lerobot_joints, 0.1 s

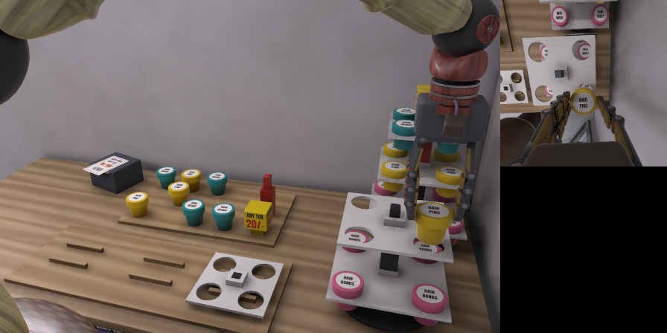R joints 43 27 21 68 0 64 -52, 536 -475 252, 0 -1 -100, 16 -99 1, 56. Torso joints 259. Base. Camera -122 -487 618, 80 42 -43, 45 -89 -4
{"j1.pos": 43.1, "j2.pos": 27.4, "j3.pos": 20.6, "j4.pos": 68.0, "j5.pos": -0.3, "j6.pos": 63.6, "j7.pos": -52.1, "grip.pos": 43, "t1.pos": 258.7, "forward.pos": 0.0, "left.pos": 0.0, "turn_left.pos": 0.0}

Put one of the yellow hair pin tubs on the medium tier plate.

{"j1.pos": 43.2, "j2.pos": 27.5, "j3.pos": 20.7, "j4.pos": 67.9, "j5.pos": -0.3, "j6.pos": 63.3, "j7.pos": -52.1, "grip.pos": 40, "t1.pos": 258.7, "forward.pos": 0.2, "left.pos": 0.2, "turn_left.pos": 0.0}
